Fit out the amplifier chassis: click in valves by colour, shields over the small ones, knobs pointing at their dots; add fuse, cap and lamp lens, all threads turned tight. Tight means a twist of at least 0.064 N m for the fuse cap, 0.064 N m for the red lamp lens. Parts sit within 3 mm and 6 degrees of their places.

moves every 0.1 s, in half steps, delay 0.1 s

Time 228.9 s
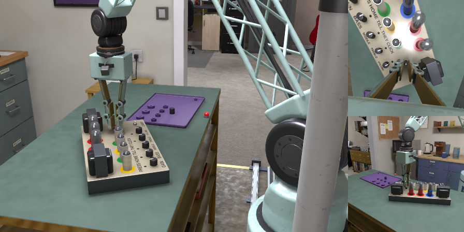C522 R449628557500600500404500527015e504457497

hold
hold
R500486500
R501472503
R512464518500496500500
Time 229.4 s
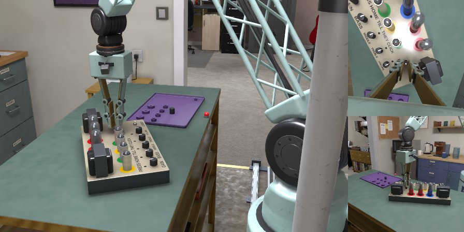C522 R449626557500600500404500527015e504457497

R525468540500494500500
R540478566500494500500
R552488584500492500521
R558496592498490499500
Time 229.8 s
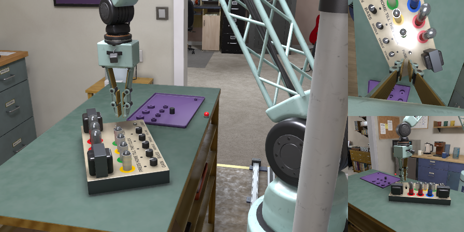C522 R454620565499600501403499523015e510455498

R558500592501490498500
R558502592503490499500
R558502591503490499500
R560504591503492499500
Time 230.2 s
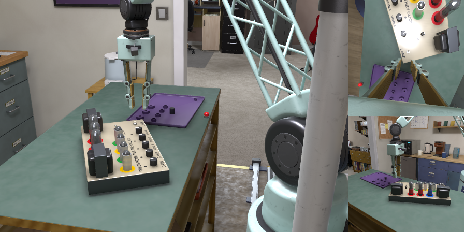C522 R467619585499600499401499515036e516459510

R558506592503492499500
R558508592503490497500
R558512592505490498500
R558516591504490500500
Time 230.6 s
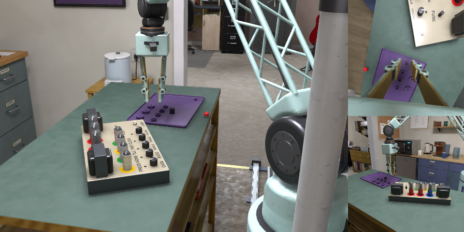C522 R482620608499600498400500507036e523465522

R558518591504490500500
R553530586503492497500
R546538577503492497500
R532546554504492500500
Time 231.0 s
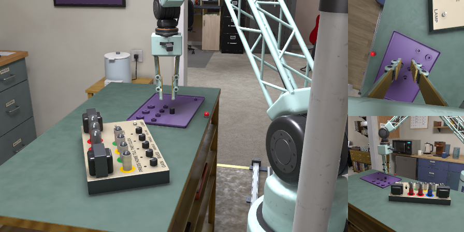C522 R495625627500600498400500500036e528474535

R518546529
R506536511505498498500
R499526502
R497512497
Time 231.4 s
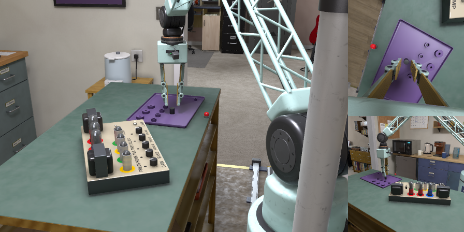C522 R498634633500600499400500497036e530481543

R498502499
hold
hold
hold
R500508500
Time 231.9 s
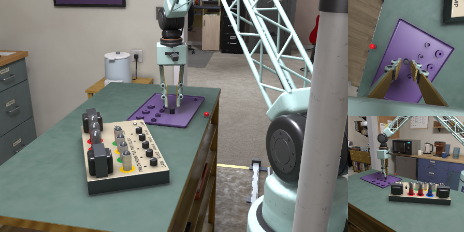C522 R498635633500600500400500497036e529481542

R500516500
R500524500
R500524500
R500520500
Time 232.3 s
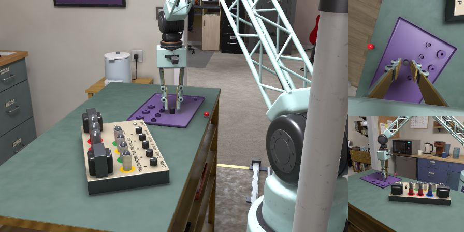C522 R498639633500600500400500497036e529483544

R500512500
hold
hold
R500500500500500500481
hold
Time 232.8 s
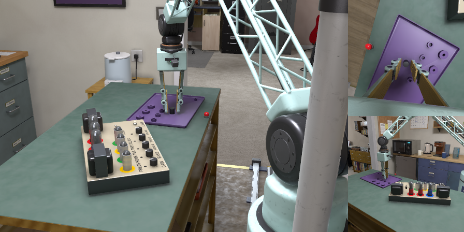C522 R498641633500600500400500497036e528484545

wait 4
R500500500500500500494
hold
hold
R500486500
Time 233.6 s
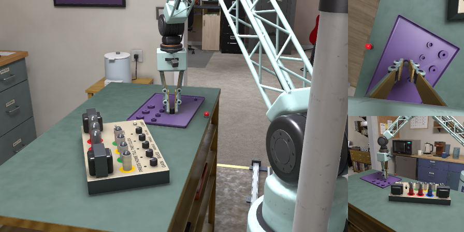C522 R498641633500600500400500497021e528484545

R499472497500498500500
R498454495
R495446491500496500500
R485434474500494500500
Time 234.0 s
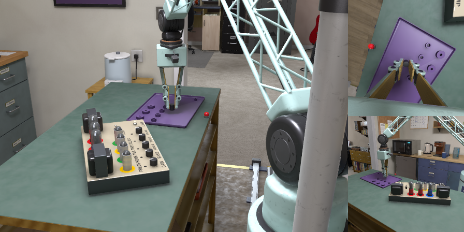C522 R498635633500600500400500496021e529481542

R469432453498494499500
R457444435498494499500
R451462424498494499500
R448474416497494501500
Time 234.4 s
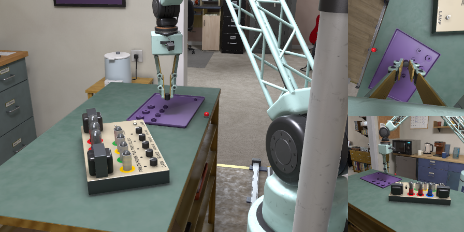C522 R492622623500600501400500491021e528471531

R446480415496494500500
R446486415496494500500
R446492415496494500500
R447492414497494501500
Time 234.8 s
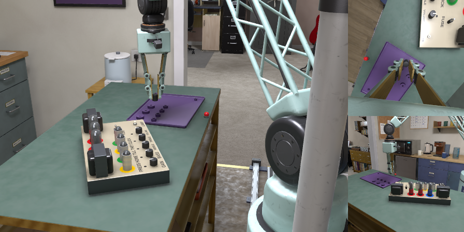C522 R480617605500600501401500487021e523463519

R445494413497492501500
R445496413496492500500
R446498415496494500500
R446502415497494501500
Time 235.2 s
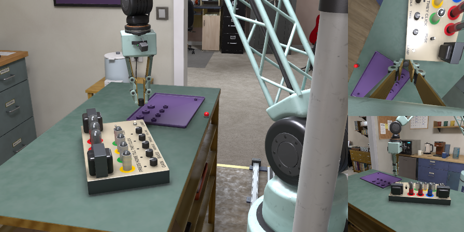C522 R468615586500600502402501482021e517457507

R447502414497494501500
R448506416497494501500
R452508422495494502500
R462510439495496502500
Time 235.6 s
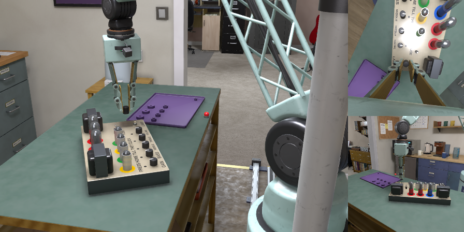C522 R456616567501600502403501477021e511454497

R473514461497496503500
R485516479
R493516491497500501500
R499510497
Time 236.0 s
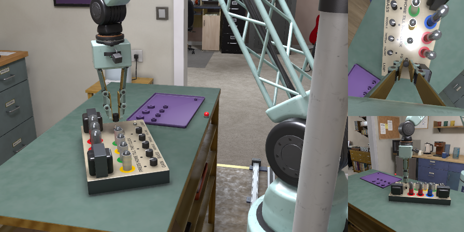C522 R449619558500600501403500474021e507453494

R500504500
hold
hold
hold
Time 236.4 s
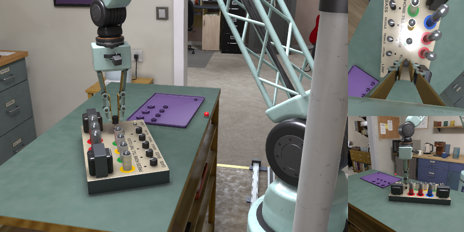C522 R449620557500600500403500475021e507454494

R500506500
R500512500
R500514500
R500512500
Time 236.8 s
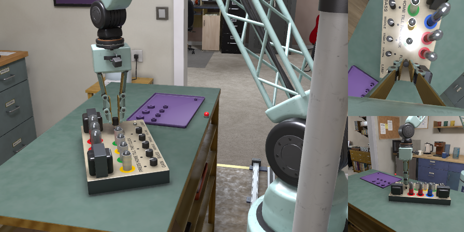C522 R449622557500600500403500475021e506455495

R498514499
R500514500
R500512500
R500510500
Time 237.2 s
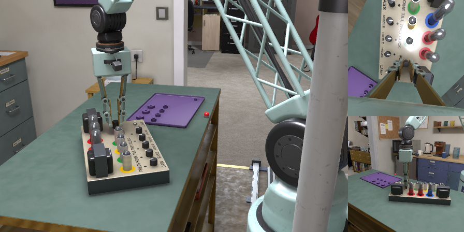C522 R449625557500600500403500475021e505456496

R500510500
R500510500
hold
hold
R500504500500534500500
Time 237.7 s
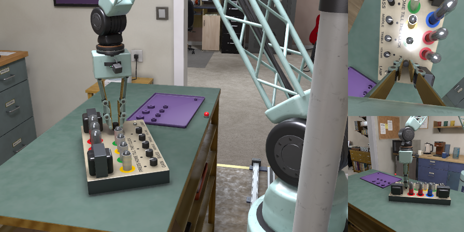C522 R449626557500600500403500475021e504457497

R500504500500570500500
R500504500500580500500
R500504500500580500500
R500504500500580500500
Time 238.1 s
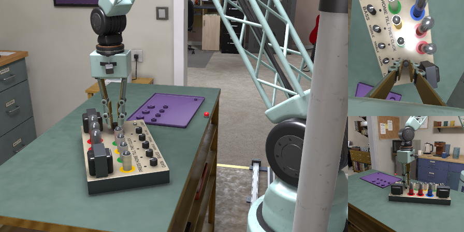C522 R449626557500600500400500508021e504457497

R500504500500580500500
R500504500500582500500
R500504500500580500500
R500504500500580500500
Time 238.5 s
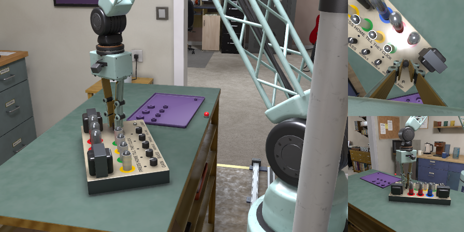C522 R449626557500600500428500569021e504457497

R500504500500580500500
R500504500500578500500
R500504500500578500500
R500504500500578500500
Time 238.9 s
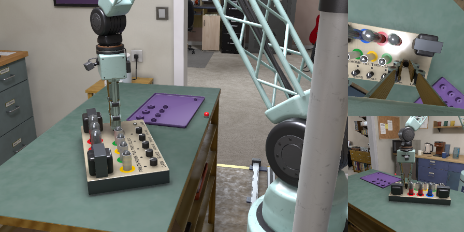C522 R449627557500600500480500598021e504457497

R500504500500580500500
R500504500500580500500
R500504500500580500500
R501504498500582500500
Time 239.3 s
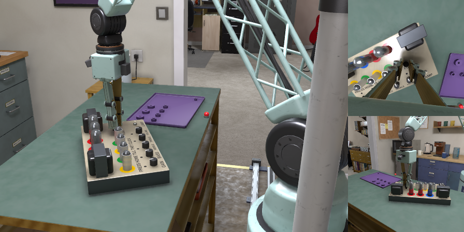C522 R449627557500600500539500592021e504457497

R501504498500582500500
R501504498500582500500
R500504500500582500500
R500504500500582500500
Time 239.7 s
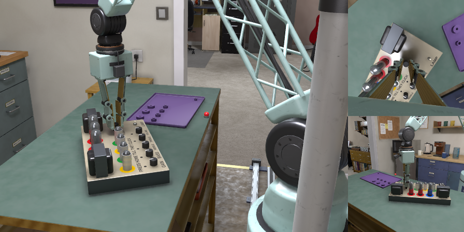C522 R449627557500600500585500552021e504457497

R500504500500582500500
R500504500500582500500
R500504500500582500500
R500504500500582500500
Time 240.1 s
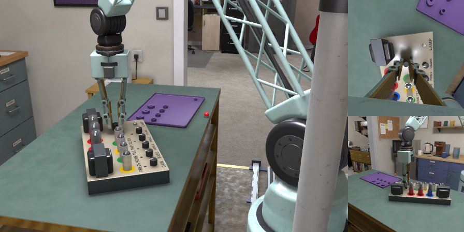C522 R449627557500600500600500492021e504457497

R500504500500582500500
R500504500500582500500
R500504500500582500500
R498502499500582500500
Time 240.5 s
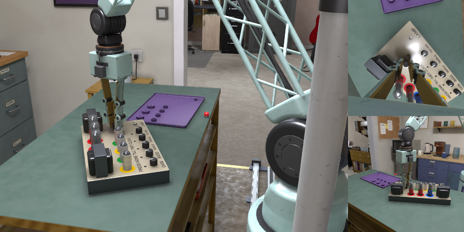C522 R449627557500600500576500436021e504457497

R498502499500582500500
R500502500499582502500
R500502500499582502500
R500502500500582500500
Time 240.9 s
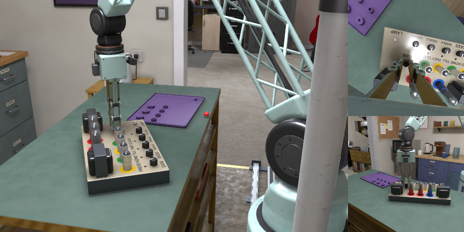C522 R449627557500600500524500403021e504457497

R498502499500582500500
R500502500500582500500
R500502500499582502500
R500502500500560500500
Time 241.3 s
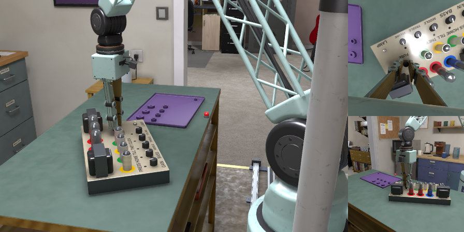C522 R449627557500600500463500407021e504457497

R500502500500526500500
hold
hold
R500502500500500500510
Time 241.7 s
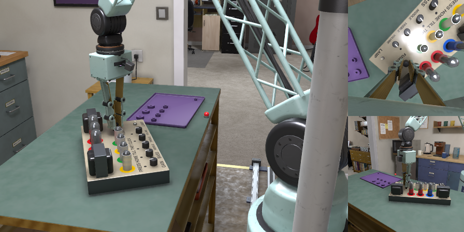C522 R449627557500600500439500421021e504457497

R500502500500500500507
hold
hold
R500500500500492500500
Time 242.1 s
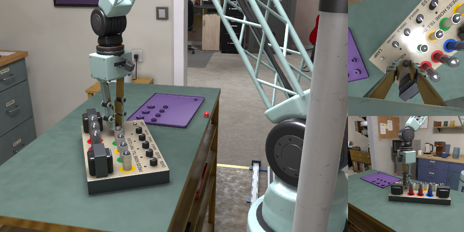C522 R449627557500600500439500421028e504457497

R500500500500464500500
R498500499500434500500
R498500499500422500500
R500500500500422500500
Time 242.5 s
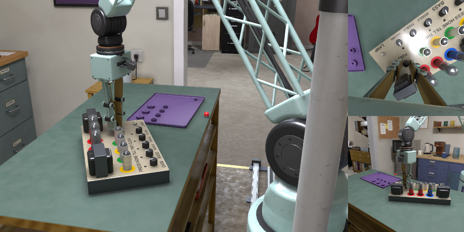C522 R449627557500600500462500408028e504457497

R502500501500422500500
R500500500500422500500
R500500500500422500500
R500500500500422500500
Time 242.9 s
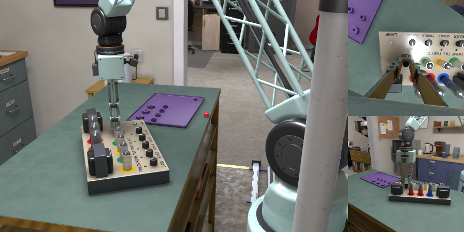C522 R449627557500600500521500402028e504457497

R500500500500422500500
R500500500500422500500
R500500500500422500500
R500500500500422500500
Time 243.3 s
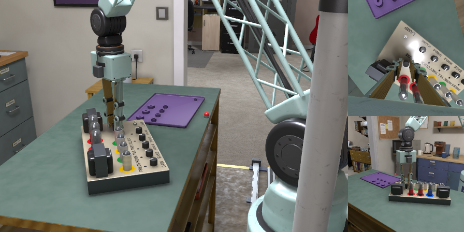C522 R449627557500600500573500432028e504457497

R500500500500422500500
R501500498500422500500
R501500498500422500500
R500500500500422500500
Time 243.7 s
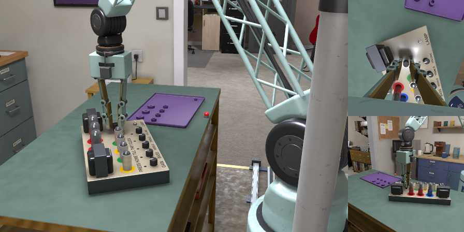C522 R449627557500600500599500486028e504457497

R502500501500422500500
R502500501500422500500
R500500500500422500500
R500500500500422500500
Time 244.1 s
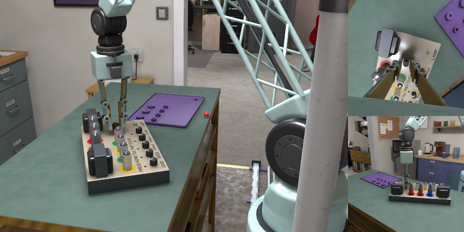C522 R449627557500600500590500545028e504457497

R500500500500422500500
R500500500500422500500
R500500500500422500500
R500500500502422501500
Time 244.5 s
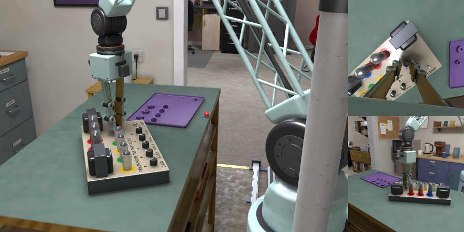C522 R449627557500600500555500584028e504457497

R499500502502422501500
R500500500500422500500
R500500500501422498500
R500500500500422500500
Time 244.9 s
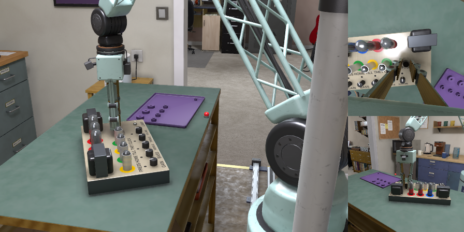C522 R449627557500600500490500599028e504457497

R500500500500422500500
R501500503500422500500
R500500500500422500500
R500500500500422500500
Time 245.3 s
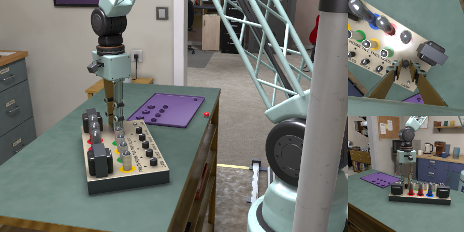C522 R449627557500600500441500581028e504457497

R500500500500422500500
R500500500500422500500
R500500500500422500500
R498500499500422500500
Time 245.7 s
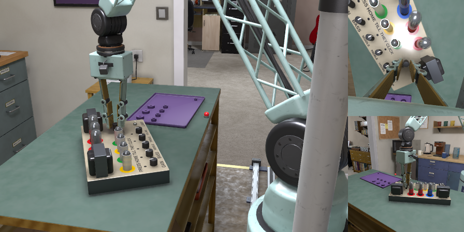C522 R449627557500600500405500533028e504457497

R498500499500422500500
R500500500500422500500
R500500500500430500500
R500500500500460500500
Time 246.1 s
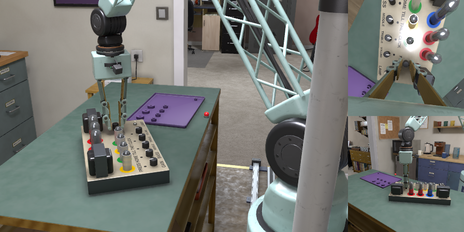C522 R449627557500600500406500466028e504457497

hold
R499500502500500500500
R499500502500500500488
R500500500
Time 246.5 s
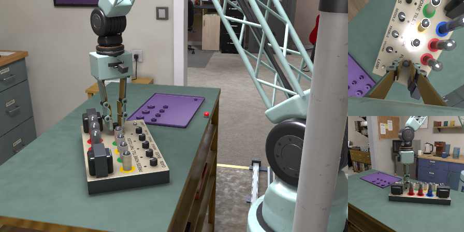C522 R449627557500600500414500449028e504457497

hold
hold
R500498500500508500500
R500498500500538500494
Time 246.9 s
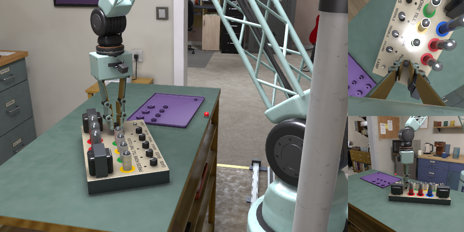C522 R449627557500600500414500449020e504457497

R500498500500566500500
R500498500500576500500
R500498500500578500500
R500498500500578500500
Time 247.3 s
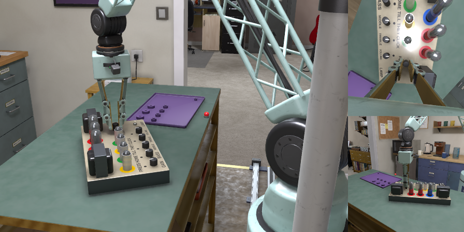C522 R449627557500600500401500489020e504457497

R500498500500578500500
R500498500500578500500
R500498500500578500500
R500498500500578500500
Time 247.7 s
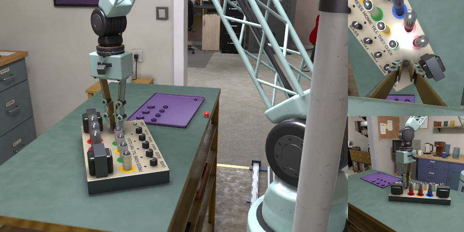C522 R449627557500600500409500541020e504457497

R500498500500578500500
R500498500500578500500
R500498500500578500500
R500498500500578500500
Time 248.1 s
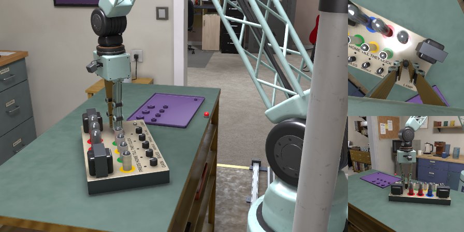C522 R449627557500600500455500589020e504457497

R500498500500578500500
R500498500500578500500
R500498500500578500500
R500498500500578500500
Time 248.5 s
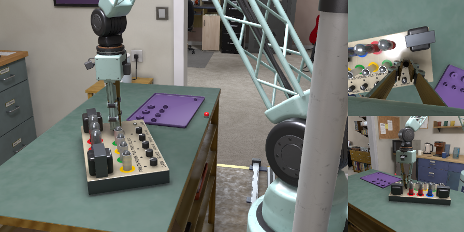C522 R449627557500600500514500599020e504457497

R500498500500578500500
R500498500500578500500
R500498500500578500500
R500498500500578500500
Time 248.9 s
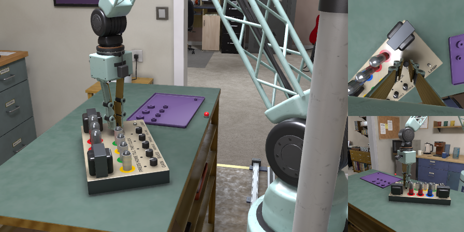C522 R449627557500600500567500574020e504457497

R500498500500578500500
R500498500500578500500
R500498500500578500500
R500498500500578500500
